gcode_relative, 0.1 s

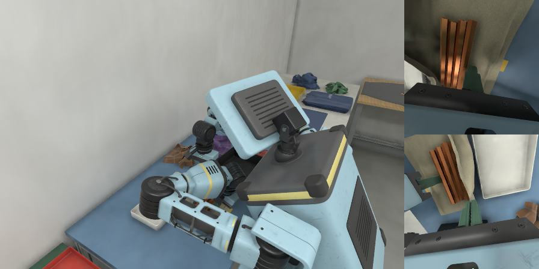R 459 -53 103, 0 2 -100, 100 0 0, 2. L 364 12 16, 34 1 -94, -94 0 -34, 0. Base. Camera -28 707 821, 47 -72 -50, -84 -54 -1

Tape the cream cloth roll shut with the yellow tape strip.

T1 G91 G1 X0.0 Y0.0 Z0.0 A0.0 B0.0 C0.0 S2.8
T2 G91 G1 X0.0 Y0.0 Z0.0 A0.0 B0.0 C0.0 S0.3
